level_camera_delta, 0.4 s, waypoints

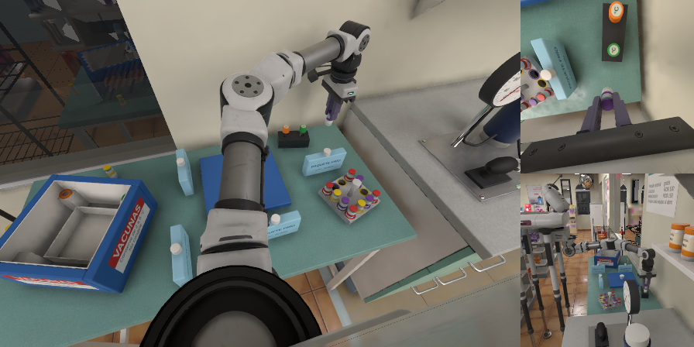R 230 459 608, 1 100 0, -31 1 95, 20. Base. Head -16 52. Camera 597, 0 79 62, 100 0 0

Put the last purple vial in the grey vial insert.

R499481425500500500492 B500500500
